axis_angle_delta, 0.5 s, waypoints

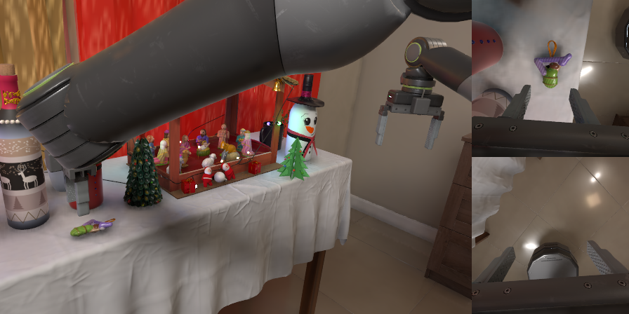R 657 -29 952, 0 0 -100, 0 -100 0, 110. L 428 680 836, -1 0 -100, -73 -68 1, 58. Camera -167 355 1170, 94 3 -33, 5 -100 7

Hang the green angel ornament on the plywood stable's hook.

right position: -0.1 -0.1 0.0; rotation: 0.58 -0.81 0.08 0.1
left position: -0.1 0.1 -6.2; rotation: 0.01 -0.04 1.00 3.1
